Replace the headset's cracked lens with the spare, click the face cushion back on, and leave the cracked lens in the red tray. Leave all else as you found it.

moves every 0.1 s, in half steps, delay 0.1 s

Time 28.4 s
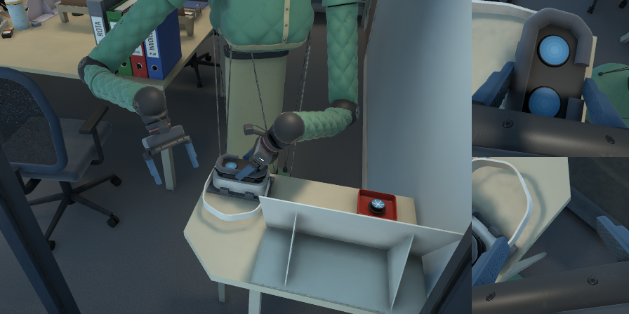C539 R459681461534583456420500440110e369660586 L504694483442580515525500597083e603696572

L503508504
hold
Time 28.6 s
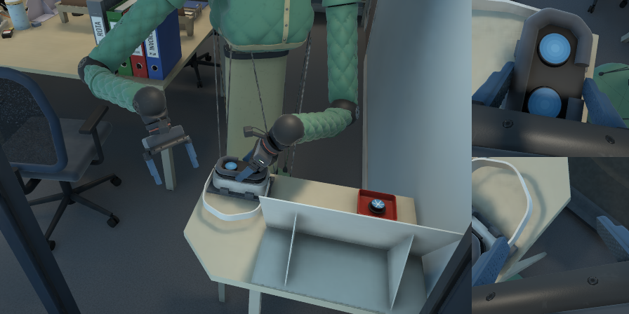C539 R459681461534583456420500440110e369660586 L504696484442580515525500597083e603696573

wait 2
L502506501
L502512501
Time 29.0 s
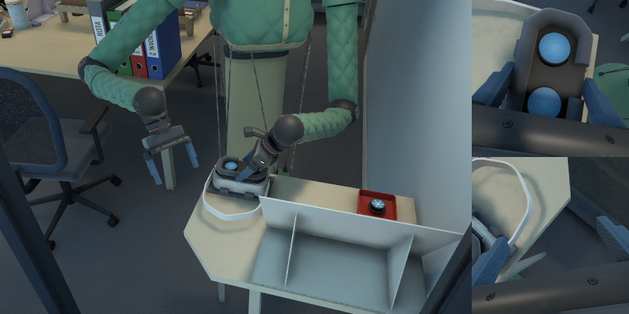C539 R459681461534583455420500440110e369660586 L504696484442580515525500597083e603696573

L502518501
L502522501
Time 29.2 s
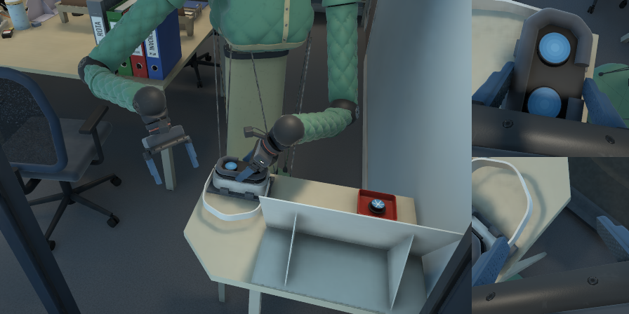C539 R459681461534583455420500440110e369660586 L504696484441580515525500597083e603696573

L502522501
hold
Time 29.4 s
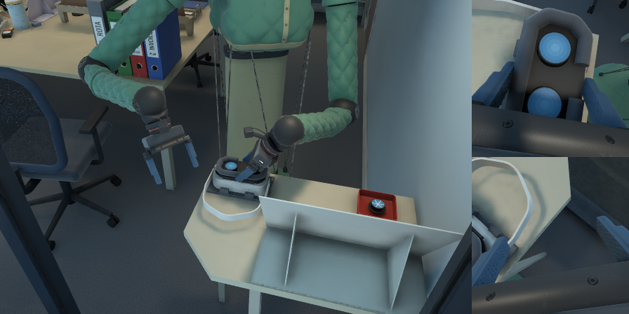C539 R459681462534583455420500440110e369660586 L504696484441579515525500597083e603696573

L502516501
R502496501 L502508501
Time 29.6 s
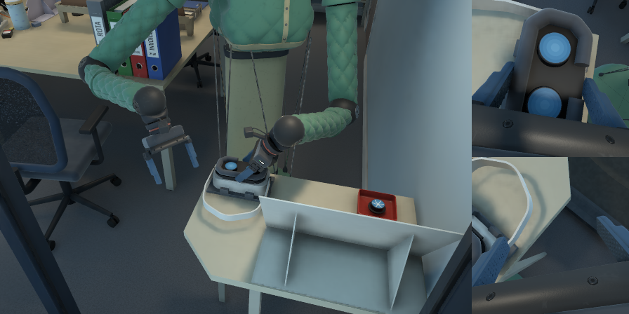C539 R459681461534583455420500440110e369661586 L504696484441579515525500597083e603696573

L502502501
L502494501
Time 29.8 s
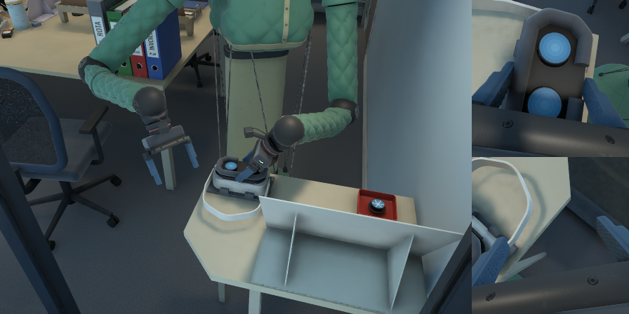C539 R459682461534583456420500440110e369661586 L504696484441579515525500597083e603697573

L502490501
L504488502
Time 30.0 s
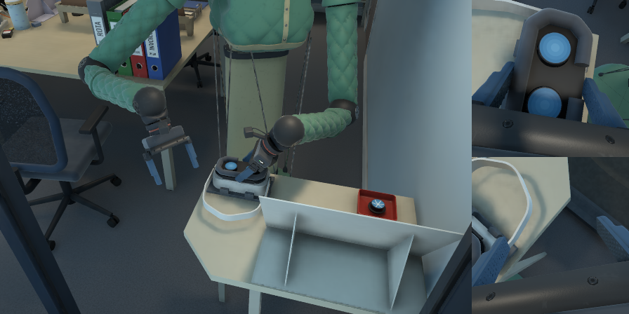C539 R459682461534583456420500440110e369661586 L504696484441579515525500597083e603697573

hold
L504490502
